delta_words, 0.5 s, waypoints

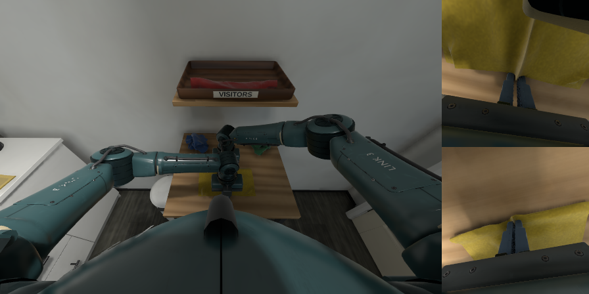R 21 577 382, 0 100 -4, 100 0 0, 3. L 22 582 257, 0 100 -6, 100 0 0, 8. Base. Head 0 48. Camera 596, 0 74 67, 100 0 0

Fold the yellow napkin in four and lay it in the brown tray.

R up 1 tipaway 0 close 1 L down 2 tipaway 0 close 1 B500500500 E501500
